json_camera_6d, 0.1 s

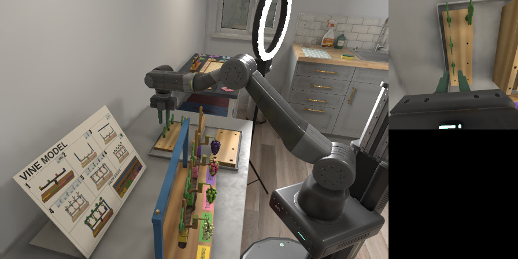R -141 -38 1205, -4 86 50, 97 15 -17, 22. Base. Camera 692, 4 -86 -51
{"arm": {"position": [-0.141, -0.038, 1.205], "rotation": [0.220, -0.482, 0.848, 0.975, 0.145, -0.170], "gripper": 0.022}, "base": [0.000, 0.000, 0.000]}

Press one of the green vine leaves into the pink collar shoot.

{"arm": {"position": [-0.140, -0.036, 1.206], "rotation": [0.220, -0.484, 0.847, 0.975, 0.147, -0.169], "gripper": 0.022}, "base": [0.000, 0.000, 0.000]}
